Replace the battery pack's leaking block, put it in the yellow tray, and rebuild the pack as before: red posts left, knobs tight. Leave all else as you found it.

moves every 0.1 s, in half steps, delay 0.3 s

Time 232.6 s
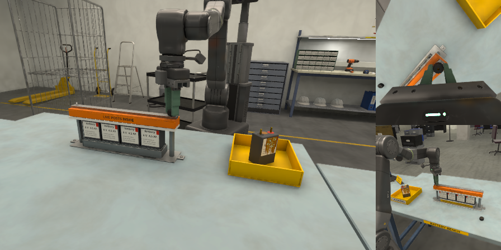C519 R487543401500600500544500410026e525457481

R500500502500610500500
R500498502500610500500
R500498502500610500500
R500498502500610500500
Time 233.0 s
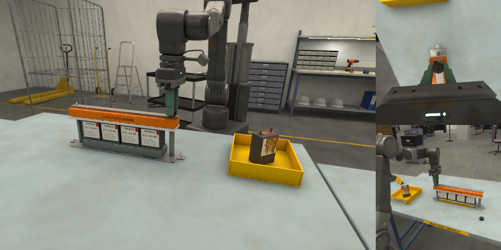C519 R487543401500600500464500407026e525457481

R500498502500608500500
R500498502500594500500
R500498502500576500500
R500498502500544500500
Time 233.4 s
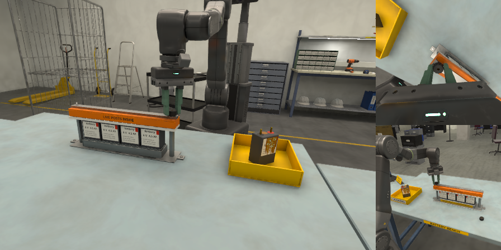C519 R487543401500600500407500464026e525457481

R500498502500516500500
hold
hold
R500498502500498500510
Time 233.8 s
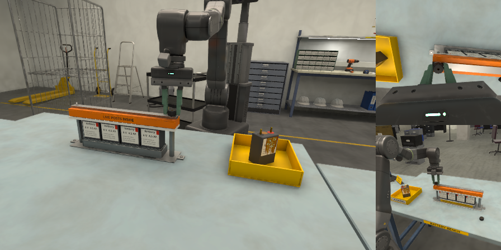C519 R487543401500600500400500509026e525457481

hold
hold
hold
R501500504500496500500
R501500504500470500500
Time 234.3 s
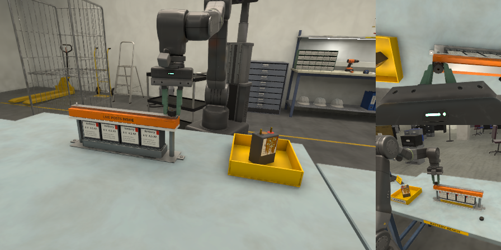C519 R487543401500600500400500509026e525457481

R500498502500440500500
R500498502500414500500
R500498502500398500500
R500498502500392500500
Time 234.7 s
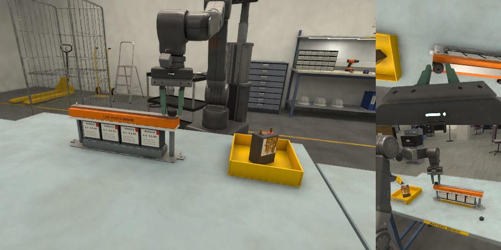C519 R487544401500600500400500500036e525457481

R500498502500390500500
R501498504500390500500
R501498504500390500500
R500498502500390500500
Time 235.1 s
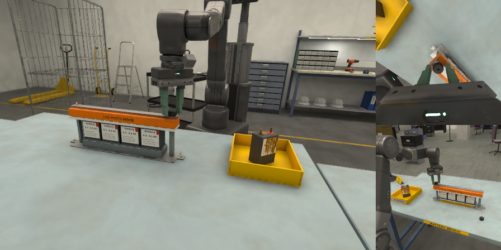C519 R487543401500600500425500434036e525457481

R500500502502390500500
R498500502502390500500
R500498502500390500500
R501496504500390500500
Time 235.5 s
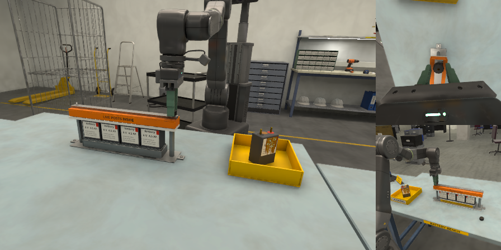C519 R487543401500600500499500400036e526457481

R501498504500390500500
R500500502500390500500
R500498502500390500500
R500498502500390500500
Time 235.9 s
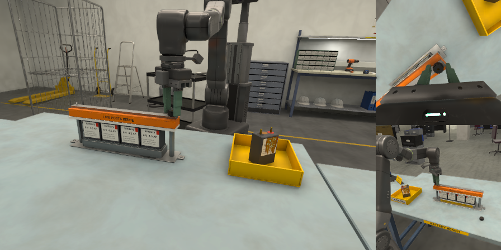C519 R487543401500600500573500431036e525457481

R500498502500390500500
R500498502500392500500
R500498502500392500500
R501498504500390500500
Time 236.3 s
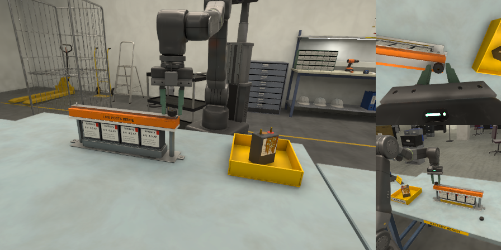C519 R487543401500600500600500507036e525457481

R501498504500390500500
R500498502500390500500
R500498502500390500500
R500500502500390500500
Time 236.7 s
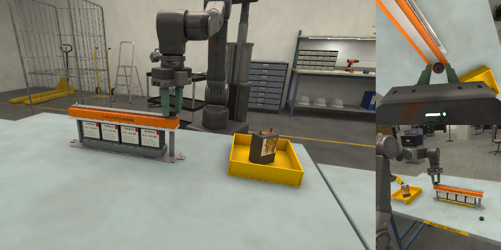C519 R487543401500600500562500578036e525457481

R500498502500390500500
R500498502500390500500
R500498502500392500500
R500498502500406500500
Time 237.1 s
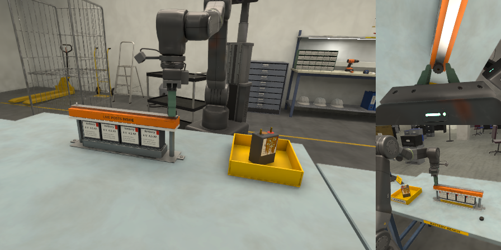C519 R487544401500600500484500599036e525457481

R500498502500424500500
R501500504500456500500
hold
R500498502
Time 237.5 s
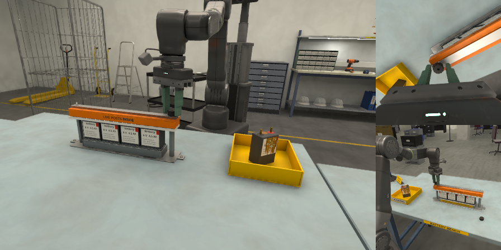C519 R487543401500600500419500559036e525458481

hold
R500498502498500500464
hold
hold
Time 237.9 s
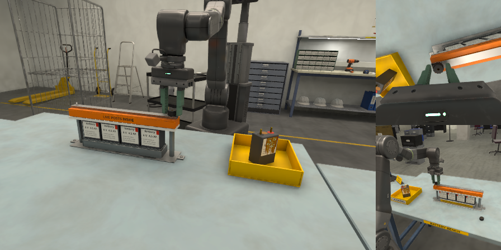C519 R487544401500600500409499542036e525458481

hold
hold
hold
R500498502500504500500
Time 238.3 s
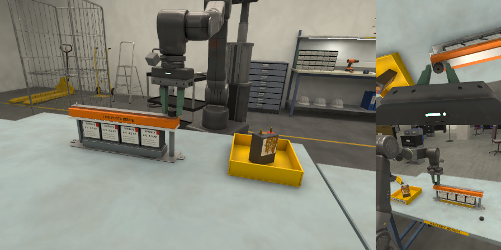C519 R487543401500600500409500542029e525457481

R500498502500530500500
R500498502500562500500
R500498502500586500500
R500498502500602500500
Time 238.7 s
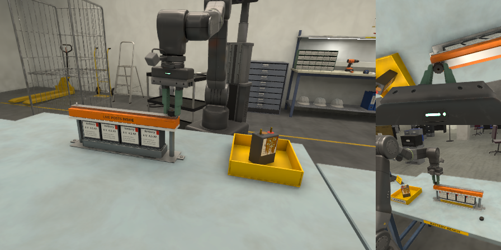C519 R487544401500600500411500546026e525457481

R500498502500608500500
R500498502500610500500
R500498502500610500500
R500498502500610500500
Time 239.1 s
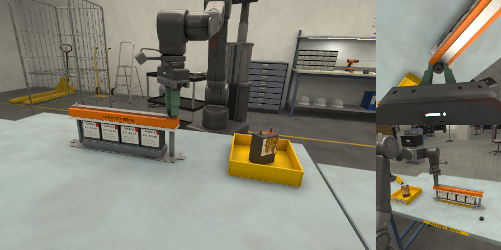C519 R487544401500600500459500591026e525457481

R500498502500610500500
R500498502498604500500
R500498502498580500500
R500498502500552500500
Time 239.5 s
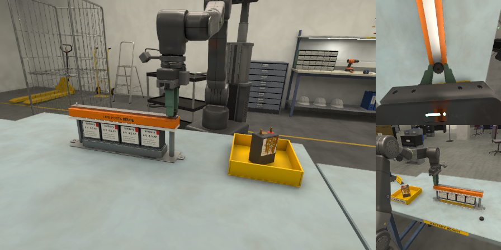C519 R487544401500600500540500592026e525458481

R500498502500538500500
R500498502498536500500
R500498502498536500500
R500498502500542500500
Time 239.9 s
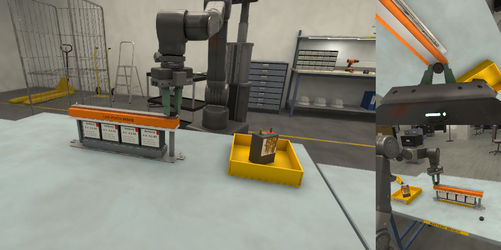C519 R487544401500600500581500558026e525458481

R500498502500566500500
R500498502498594500500
R500498502500606500500
R500498502500610500500
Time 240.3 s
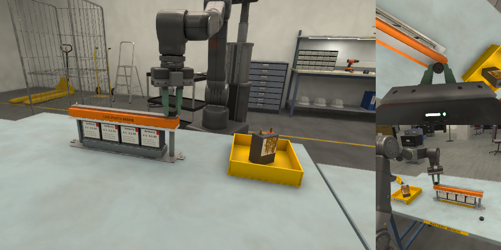C519 R487544401500600500596500529026e525458481

R500498502500610502500
R500498502500610502500
R500498502500610502500
R500498502500610502500
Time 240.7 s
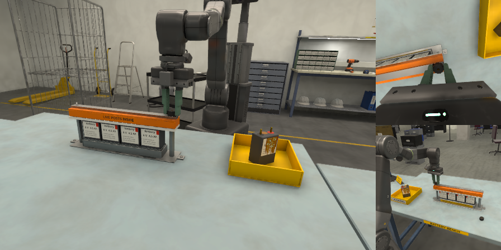C519 R487544401500600500592500462026e525458481

R500498502500610502500
R500498502500610500500
R500498502500610500500
R500498502500608500500
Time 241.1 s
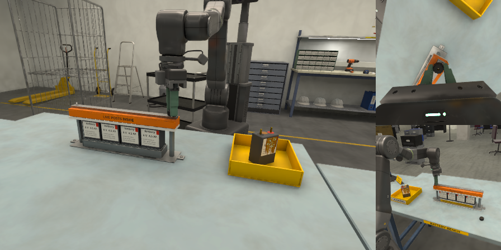C519 R487544401500600500534500406026e525457481

R500498502500608500500
R500498502500610500500
R500498502500610500500
R500498502500608500500
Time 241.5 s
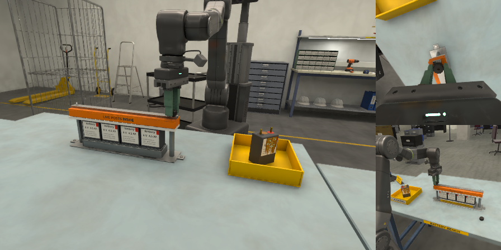C519 R487544401500600500454500411026e525457481

R500498502500596500500
R500498502500576500500
R500498502500544500500
hold
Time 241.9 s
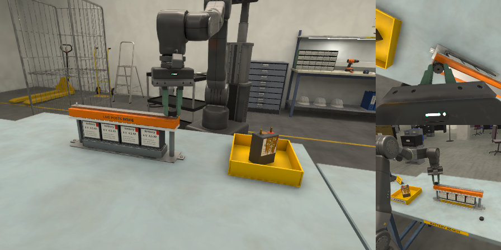C519 R487544401500600500402500482026e525457481

hold
hold
R500498502500500500511
hold
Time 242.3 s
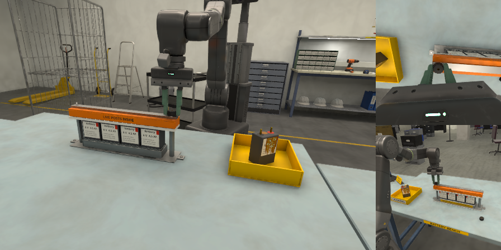C519 R487544401500600500400500509026e525457481

hold
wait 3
R501498504500484500500
R501498504500454500500
R500498502500426500500
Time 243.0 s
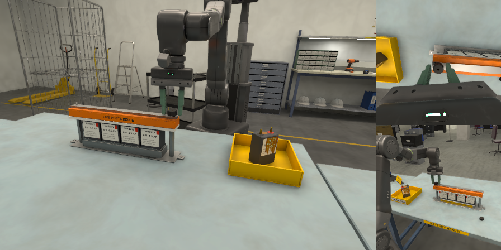C519 R487544401500600500400500509037e525457481

R500500502500404500500
R500500502500394500500
R501498504500390500500
R501498504500390500500
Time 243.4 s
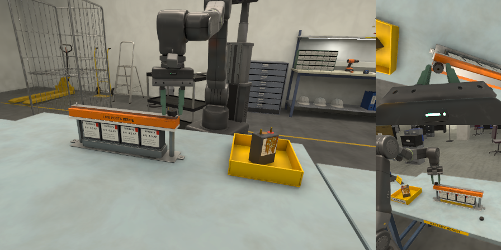C519 R487544401500600500403500478037e525457481

R500498502500390500500
R500498502500390500500
R500498502500390500500
R500498502500390500500
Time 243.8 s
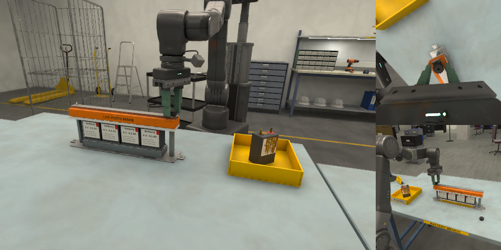C519 R487544401500600500449500414037e525457481

R500498502500390500500
R500498502500390500500
R500498502500390500500
R500498502500392500500
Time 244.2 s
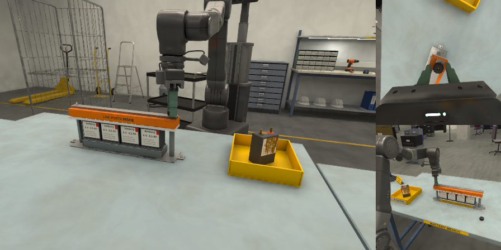C519 R487544401500600500529500404037e525457481

R501500504500392500500
R499500504500390500500
R498498502500390500500
R500498502500390500500
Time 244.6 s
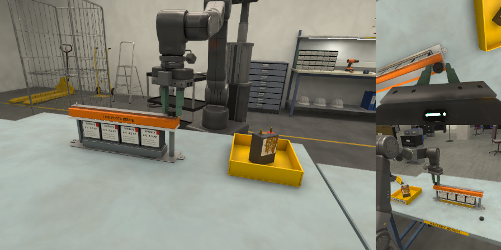C519 R487544401500600500590500457037e525457481

R502498502500390500500
R502498502500390500500
R500498502500390500500
R498498502498390500500
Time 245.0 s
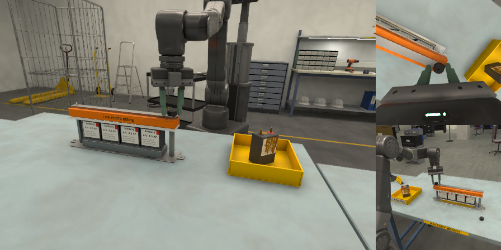C519 R487544401500600500593500537037e525458481

R500498502498390500500
R501498504500390500500
R501498504500390500500
R500498502500390500500
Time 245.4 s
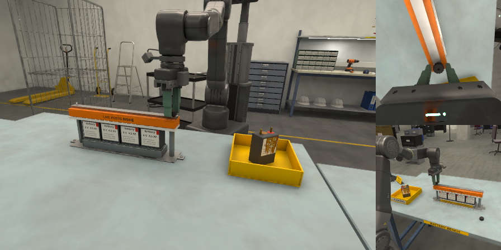C519 R487544401500600500535500594037e525458481

R500498502500390500500
R500500502498400500500
R500500502498414500500
R500498502500440500500
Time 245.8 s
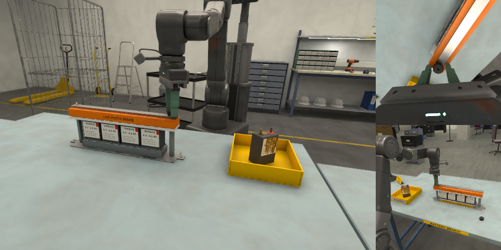C519 R487544401500600500455500589037e525458481

R500498502500472500500
hold
hold
hold
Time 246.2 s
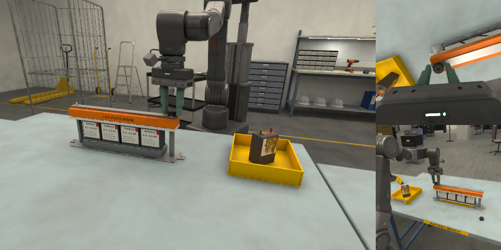C519 R487544401500600500411500545037e525457481

R500498502500500500463
hold
hold
hold
hold
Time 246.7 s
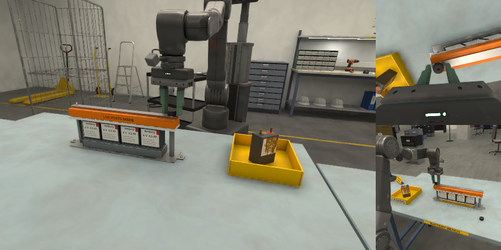C519 R487544401500600500409500542037e525457481

hold
R500498502500516500500
R500498502500546500500
R500498502500576500500
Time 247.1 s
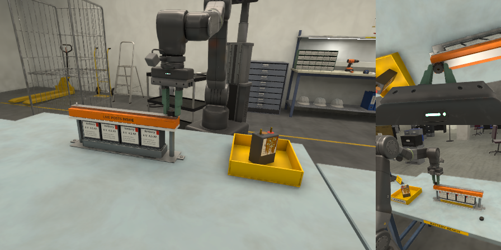C519 R487544401500600500409500542026e525457481

R500498502500596500500
R500498502500606500500
R500498502500610500500
R500498502500610500500
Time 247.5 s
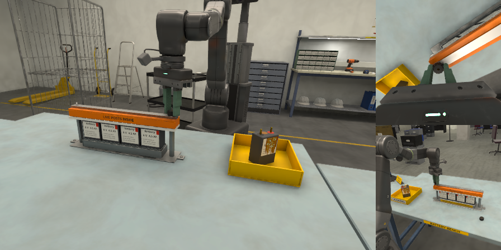C519 R487544401500600500434500575026e525458481

R500498502500610500500
R500498502500612500500
R500498502500612500500
R500498502500610500500
